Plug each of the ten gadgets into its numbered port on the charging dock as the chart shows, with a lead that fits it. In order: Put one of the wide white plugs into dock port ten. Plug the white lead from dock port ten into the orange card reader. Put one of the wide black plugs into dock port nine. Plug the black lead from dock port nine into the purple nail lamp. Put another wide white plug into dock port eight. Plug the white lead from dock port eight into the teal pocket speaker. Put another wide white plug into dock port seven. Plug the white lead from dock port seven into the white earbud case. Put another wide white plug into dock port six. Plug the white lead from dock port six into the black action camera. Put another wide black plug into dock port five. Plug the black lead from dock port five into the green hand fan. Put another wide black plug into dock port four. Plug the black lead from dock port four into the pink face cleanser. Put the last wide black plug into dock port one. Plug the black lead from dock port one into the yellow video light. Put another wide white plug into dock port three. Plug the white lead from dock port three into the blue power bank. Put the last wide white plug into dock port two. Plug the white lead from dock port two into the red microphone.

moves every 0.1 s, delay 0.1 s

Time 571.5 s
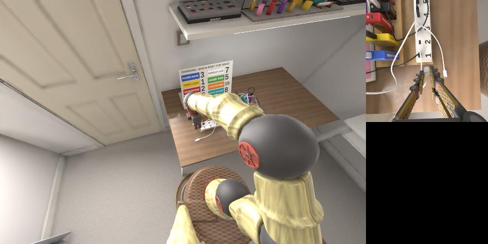C559 R525680351518598506527500404014e541551267

Re502516494
hold
Re500506500
hold
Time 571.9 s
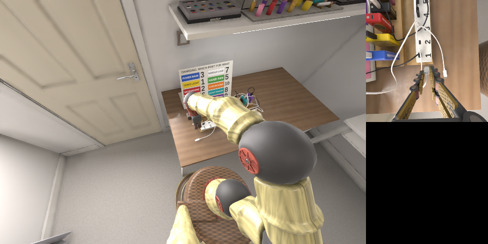C559 R524680351518598505527500404014e541554266

hold
R502491499
R502481499
R502466500500503500500
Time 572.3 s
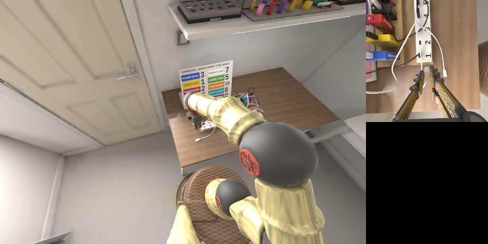C559 R525678351518598506527500404014e542554265

R503455501499507501500
R506449502499513503500
R509451503499519505500
R512460504499525506500
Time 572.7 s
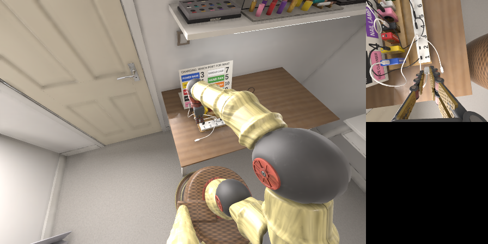C559 R526660352516599503514501401014e544549260

R515471505500530508500
R518483507501533508500
R519491507502534508500
R520498508503534507500
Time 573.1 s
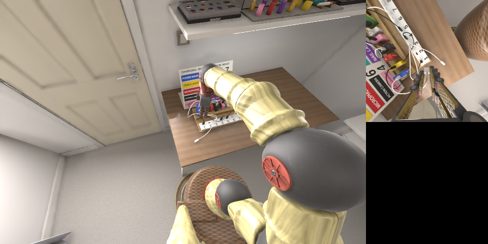C559 R532649354504600499470500405014e546546258

R520502508504534506500
R520506508505534505500
R520510508506533505500
R518515508507532505500
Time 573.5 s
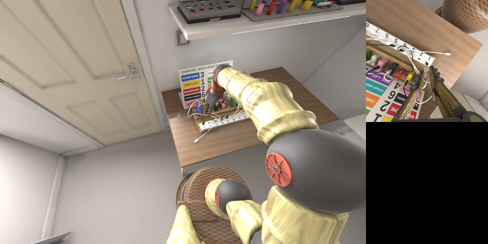C559 R540651358495600505428500431014e548546257

R516520509508531504500
R513527508506526502500
R510531507505520501500
R506531505503512501500
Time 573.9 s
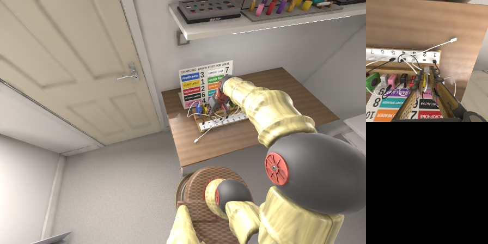C559 R546661363494599516406500466014e548548257

R503527502502506500500
R501520501
R500514500
R500508500
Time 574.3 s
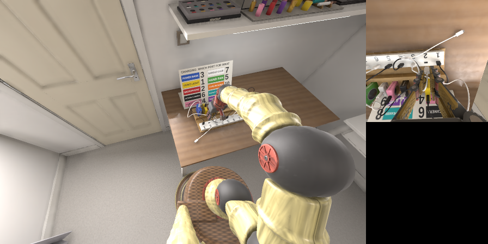C559 R548672364496598518403500474014e549550261

R501504500
R501501499
hold
hold
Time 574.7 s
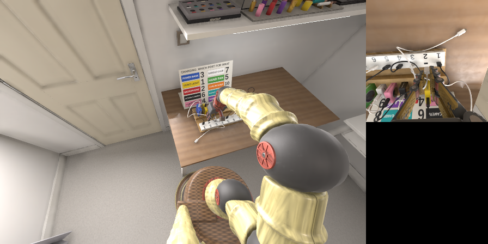C559 R547675364496598519403500474014e549551263

hold
hold
hold
hold
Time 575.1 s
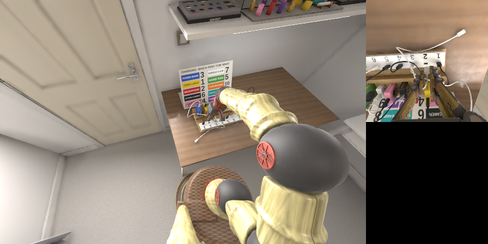C559 R547675364496598519403501474014e549551263

hold
hold
hold
hold
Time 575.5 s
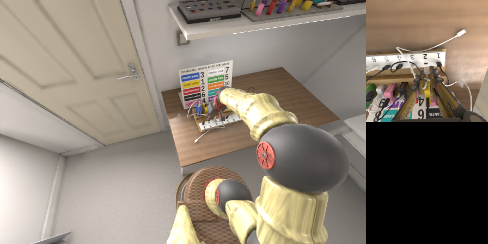C559 R547675364496598518403500474014e549551263

hold
hold
hold
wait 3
R503502497
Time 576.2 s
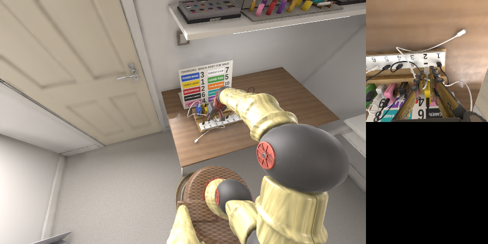C559 R547675364496598518403500474014e549551263

R504506495
R504510496
R502510498499500500500
R501507500
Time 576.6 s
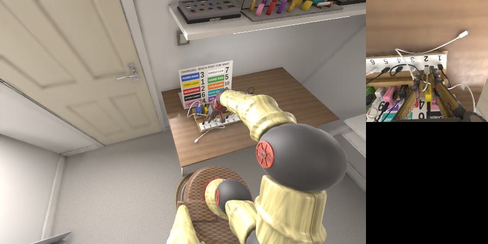C559 R549678363495598518403500474014e549552263

R501504501
R501502501
R500501500
R500501501
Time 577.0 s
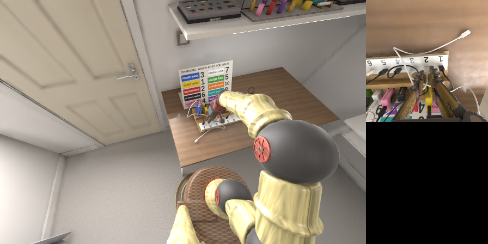C559 R549680364496598517403500474014e549553266

R500502501
R501504500
R501506499
R501509498
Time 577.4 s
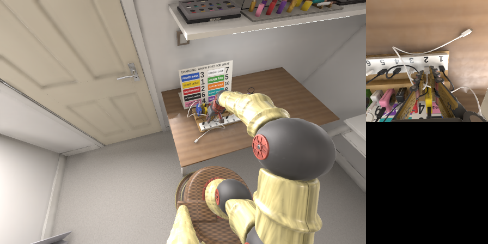C559 R548682364496598517403500474014e549553267

R501511498
R501511498
hold
hold
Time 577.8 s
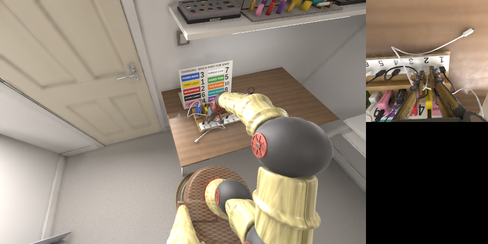C559 R549683365495598518403500474014e549554269

hold
hold
hold
hold
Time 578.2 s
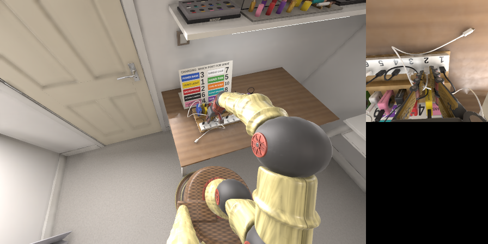C559 R549683365495598518403500474014e549554269

hold
hold
hold
hold
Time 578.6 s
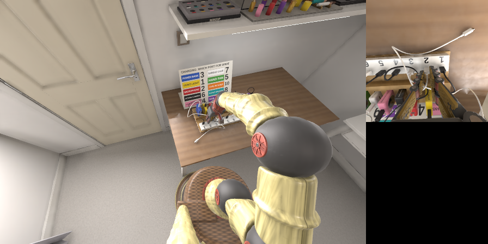C559 R549683365495598518403500474014e549554269

hold
hold
hold
hold
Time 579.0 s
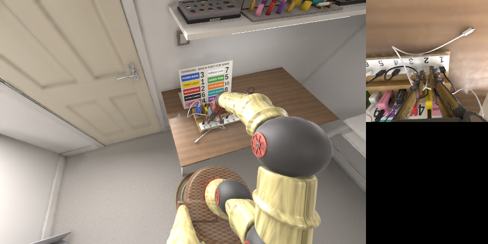C559 R549683365495598518403500474014e549554269

hold
hold
hold
hold
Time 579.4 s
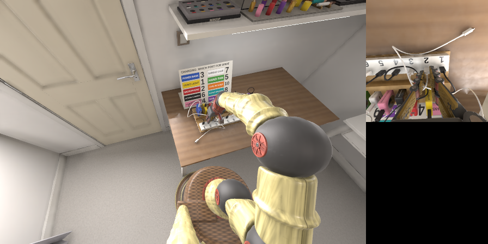C559 R549683365495598518403500474014e549554269

hold
hold
hold
hold
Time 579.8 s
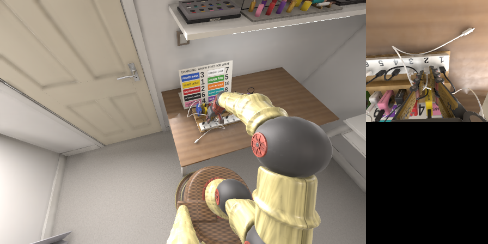C559 R549683365495598518403500474014e549554269

hold
hold
hold
hold
